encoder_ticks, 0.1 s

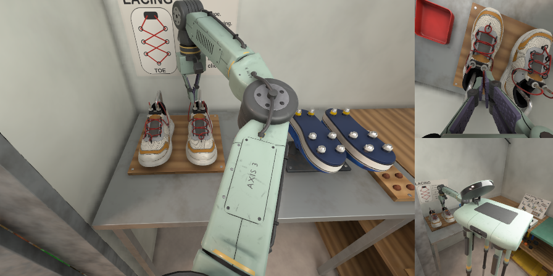R joints 45 109 -81 59 102 -107 13, 825 -152 197, 0 0 -100, -6 100 0, 3. Torso joints 605. Base. Head -17 41. Camera 236 -25 522, 72 -22 -66, -29 -96 0
2566,3293,1125,2716,3213,829,2197,3,605,0,0,2048,1853,2518

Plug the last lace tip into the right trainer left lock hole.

2564,3293,1125,2714,3213,828,2197,0,605,0,0,2048,1854,2518
